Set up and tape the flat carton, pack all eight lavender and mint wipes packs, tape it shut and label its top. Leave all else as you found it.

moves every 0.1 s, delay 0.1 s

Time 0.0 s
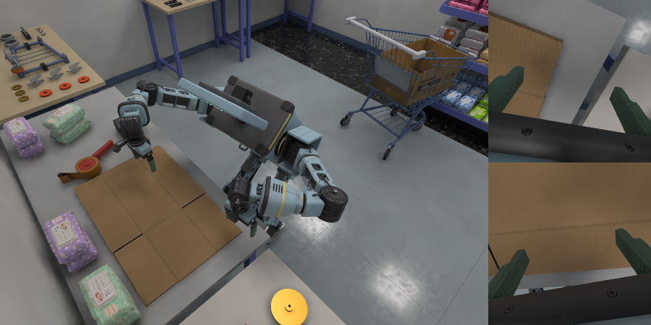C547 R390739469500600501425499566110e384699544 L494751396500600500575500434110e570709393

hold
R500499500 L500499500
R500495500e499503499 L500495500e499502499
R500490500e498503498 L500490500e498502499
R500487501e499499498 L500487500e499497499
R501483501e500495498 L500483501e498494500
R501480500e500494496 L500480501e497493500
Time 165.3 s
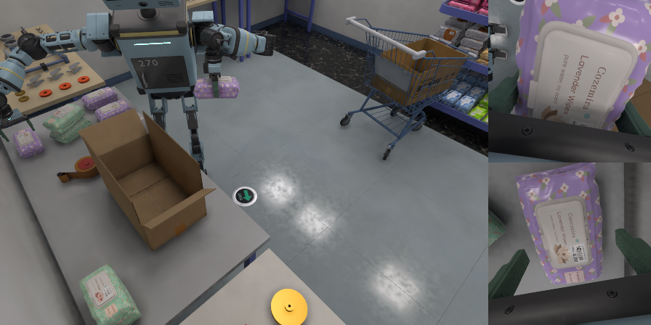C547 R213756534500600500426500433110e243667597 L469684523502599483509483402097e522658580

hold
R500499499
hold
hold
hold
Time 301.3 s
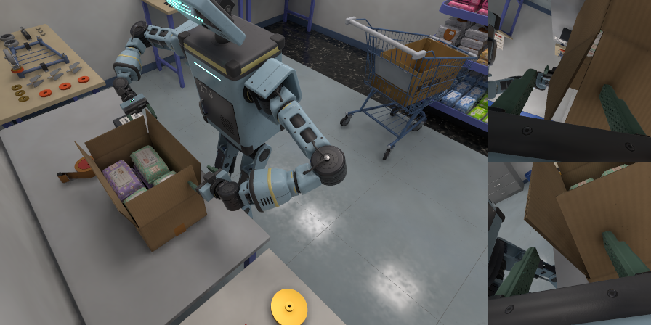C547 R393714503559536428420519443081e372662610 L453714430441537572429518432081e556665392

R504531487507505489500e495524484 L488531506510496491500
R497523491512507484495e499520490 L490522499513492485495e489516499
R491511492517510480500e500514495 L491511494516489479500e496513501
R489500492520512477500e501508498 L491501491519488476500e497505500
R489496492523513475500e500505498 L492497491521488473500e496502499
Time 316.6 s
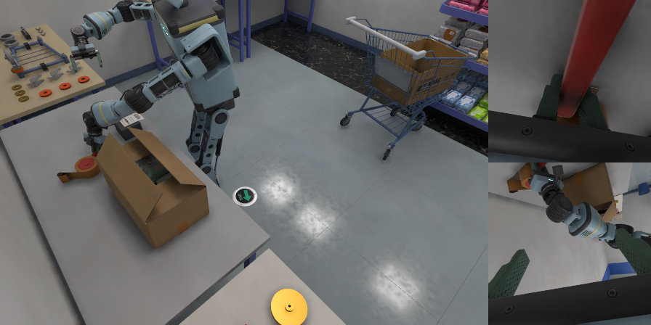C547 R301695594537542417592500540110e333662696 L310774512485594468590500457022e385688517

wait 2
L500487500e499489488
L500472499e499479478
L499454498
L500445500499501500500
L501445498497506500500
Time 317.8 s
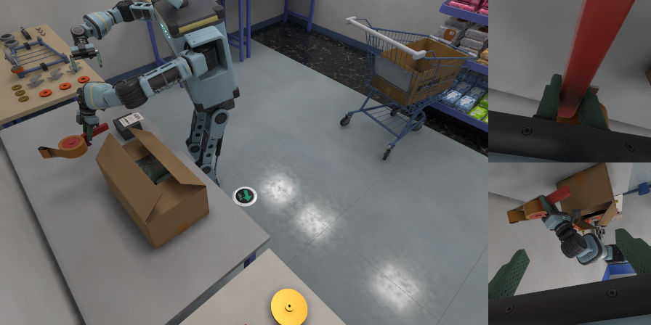C547 R301695594537542417592500540110e333662696 L312736509468589468565496424022e393662489

L506467491488529503500e519476477
L507470492487528503500e519478479
L507469492485527504500e520478480
L507468492484527505500e521478482
L507469491483526505500e522479484
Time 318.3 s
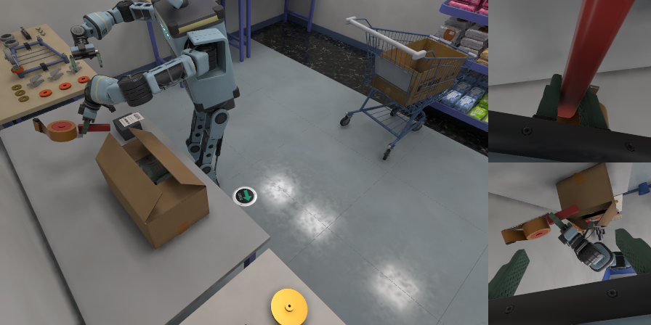C547 R301695594537542417592500540110e333662696 L316721505447580470522479405022e404649477

L507468491482525505500e522480486
L507468492481524505500e522481487
L507469492480523505500e523483488
L507468492479522505500e524484489
L507467492478521506500e525484490
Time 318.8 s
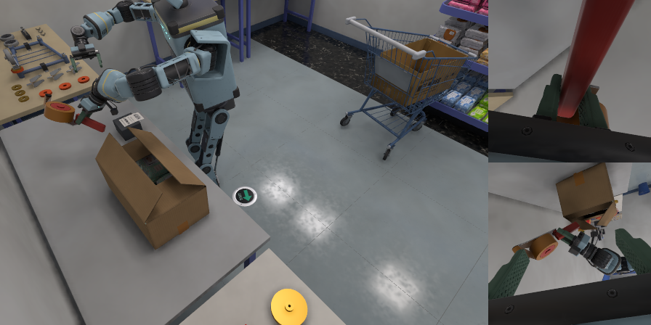C547 R301695594537542417592500540110e333662696 L320704500428564474481446418022e417639470

L508469492478520506500e524486491
L508468492477519506500e526487491
L508468492476518507500e527496490
L507467492475517508500e528501490
L508469492475516508500e528506490
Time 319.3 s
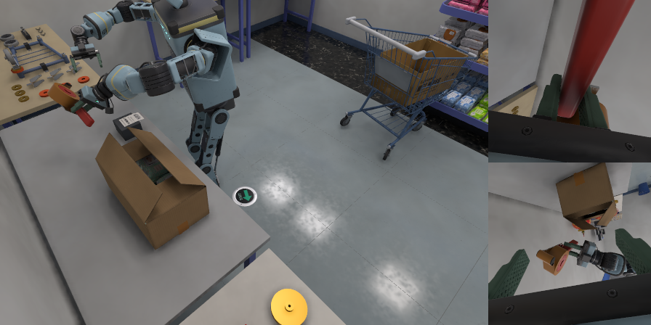C547 R301695594537542417592500540110e333662696 L324687496413545480464415462022e431634465

L508466492474514508500e529506491
L509468492473513508500
L508466493473512509500e527505494
L509468492473511509500e527508494
L508470493475511509500
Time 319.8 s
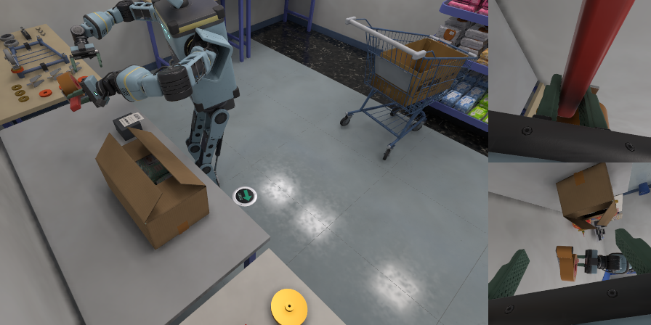C547 R301695594537542417592500540110e333662696 L328669491404523487474405520022e447636461

L505481495485506506500
hold
hold
L500499501501500500500
L500499500
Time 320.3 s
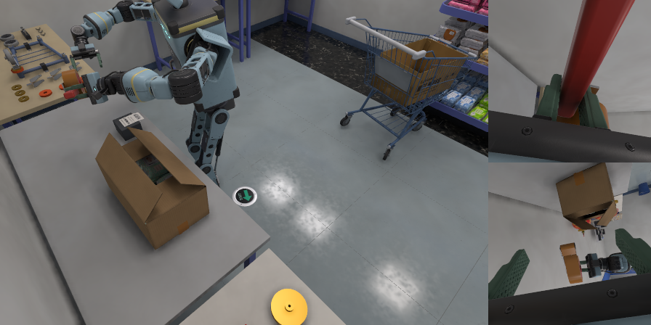C547 R301695594537542417592500540110e333662696 L330663490402515490482410540022e450636460

hold
hold
Le502509498
Le503516497
L501499500e503518497
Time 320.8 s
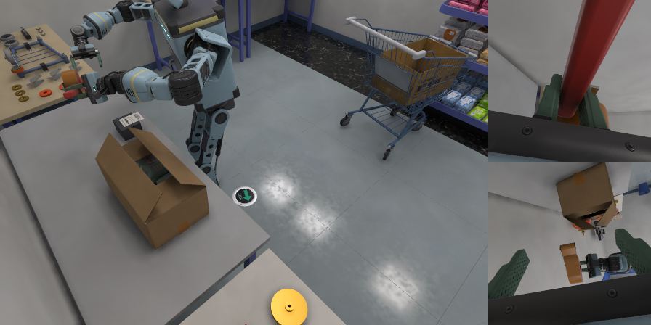C547 R301695594537542417592500540110e333662696 L330663490402516490482410540022e451640460

Le502517498
Le502517498
Le503516498
Le501516499
Le501515499
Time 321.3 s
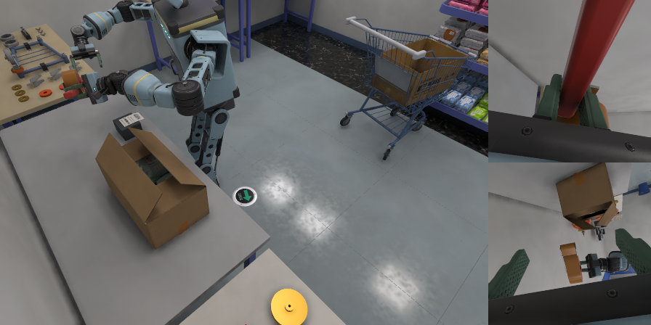C547 R301695594537542417592500540110e333662696 L330663490402516490482410540022e452648459

Le502515499
L500499501501501501500e501515500
Le501513500
L500499500501500501500
hold
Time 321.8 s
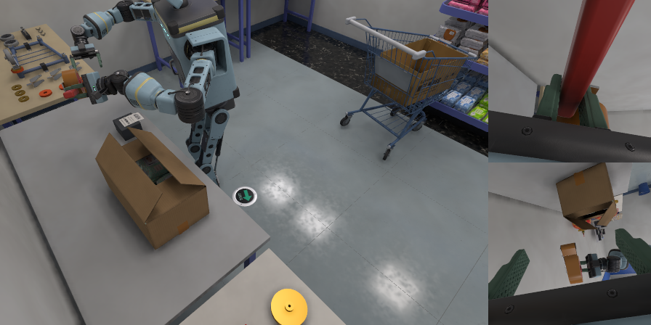C547 R302695594537542417592500540110e333662696 L330663490402515491482410540022e452655458

hold
hold
hold
hold
Re501507500
Re502514500
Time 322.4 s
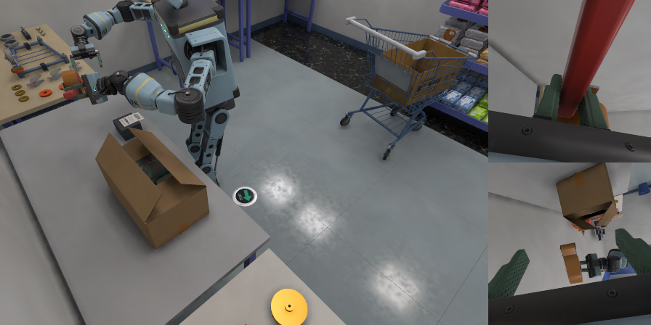C547 R301695594537542417592500540110e333663697 L330663490402515491483410540022e452655458

Re503516499
Re503516499
Re503516498
Re502517498
Re503516497
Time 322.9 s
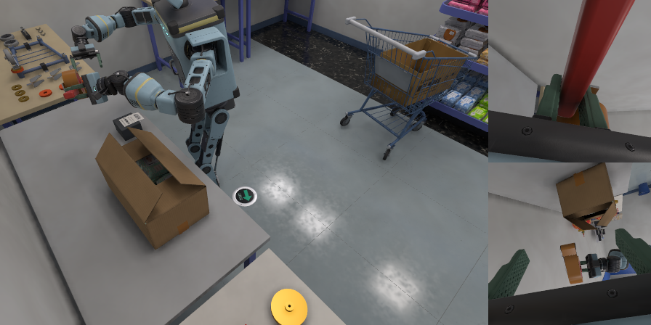C547 R301695594536542417592500540110e335672696 L330663490402515491483410540022e452655458

Re503517496
Re503516496
R501502500e503518495
Re504518494
hold
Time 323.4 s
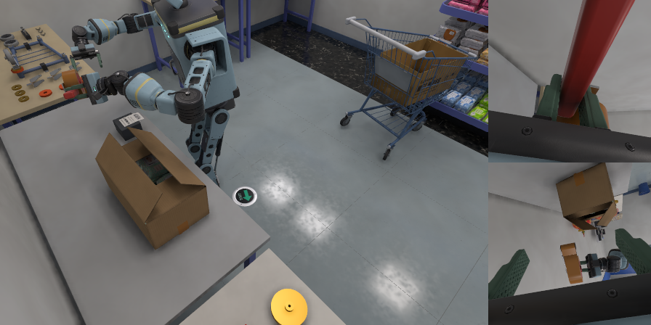C547 R301695594536543417592500540110e336681693 L330663490402515491483410540022e452655458

hold
hold
hold
hold
B499502502
B497506505
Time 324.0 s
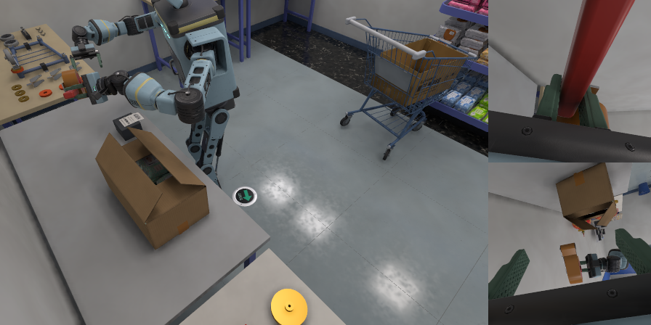C547 R301695594537542417591500540110e337682693 L330663490402515491482410540022e452655458

B495512510
B492518514
B490522518
B488526521
B486530524
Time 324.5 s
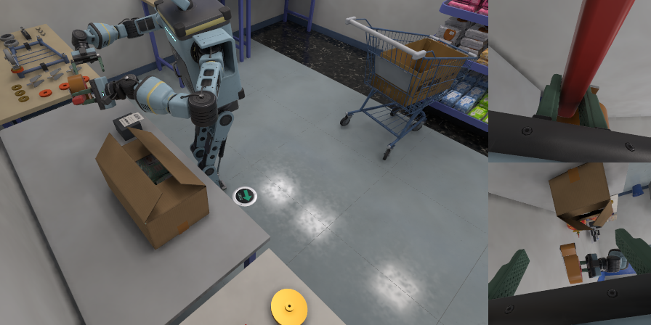C547 R310695579541542419589500546110e340682680 L345663477402515485480410539022e469655452

L501499500502500501500 B485533526
B484534528
B484535529
B484535529
B484534528
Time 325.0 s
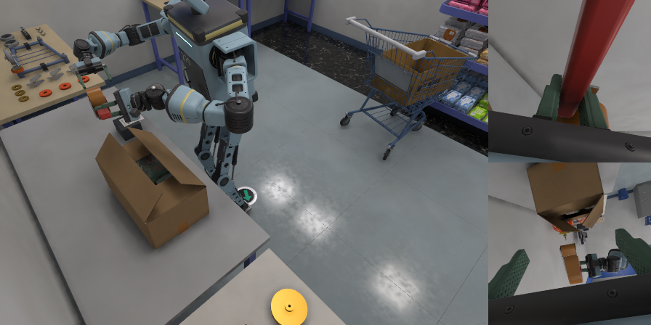C547 R330695553550543424584500555110e348682656 L375663454404515475477410536022e501655444

B484533527
B486531526
B487528523
B489524520
B491520516
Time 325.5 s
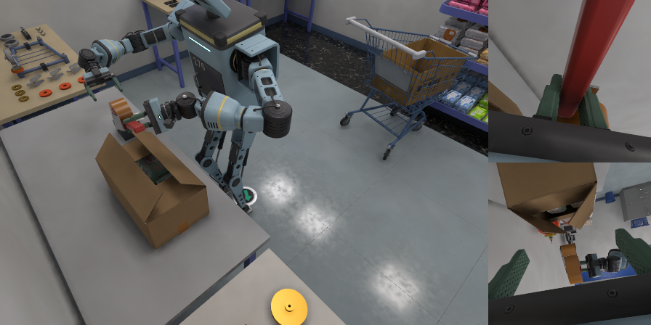C547 R349695531556543429578500562110e357682636 L403663438407515466473409533022e529655439

B494515512
B496509508
B498504504
hold
hold
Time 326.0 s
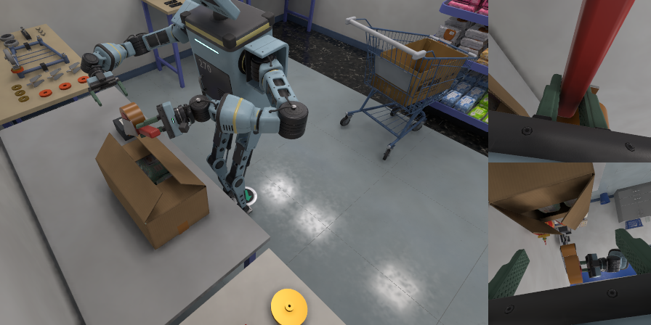C547 R354695526558543431576500564110e359682631 L411663434408515464472410532022e537655438

hold
hold
hold
hold
hold
R508499478 L501499496
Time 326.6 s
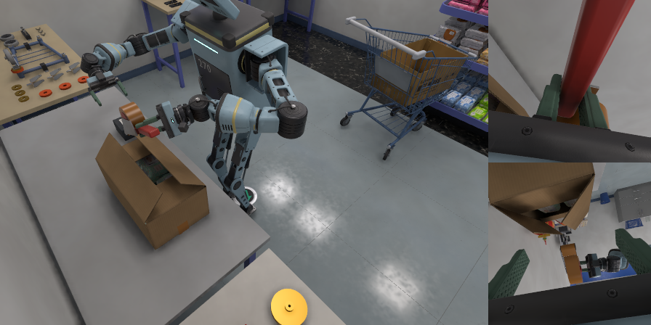C547 R354695526558543431576500564110e359682631 L411663434408515464472410532022e537655438

R516498455 L503499491501499501500
R520497446500499500500 L504499488
R519496447500499500500 L504499489
R518497448 L503498491500499501500
R518498449 L503499492
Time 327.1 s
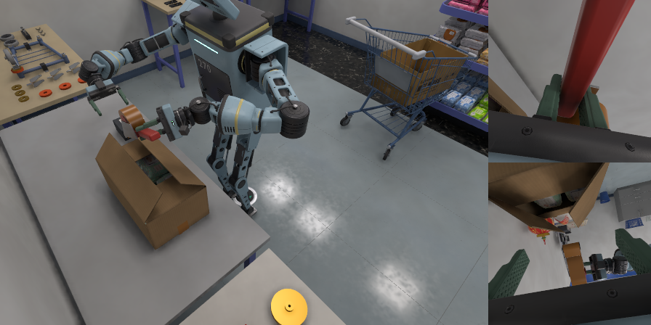C547 R362694502560542432575500566110e359683607 L412663429408515463472409532022e539655439

R520506453500500500500 L501501495
R521516460e510502466 L497504500
R515529474e510509479 L492513507501500501500
R507538489e510516490 L490523512
R503545498e510519496 L488532514501500501500
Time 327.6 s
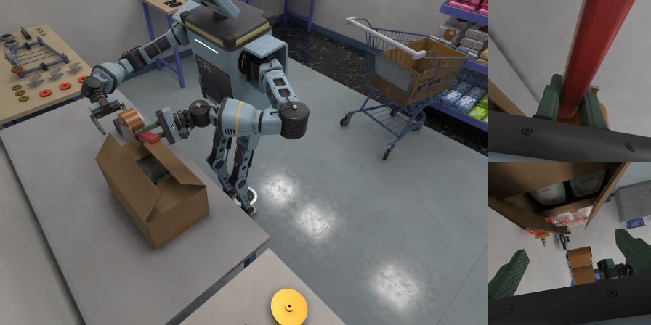C547 R372706481560542432575499566110e365687591 L410669430409515462472409532022e536658438

R500541500e509517497 L489535513
R500541501e510516496 L491543511
R501541501e509515496 L493548509
R500533501 L495539506
R500526501 L497527503
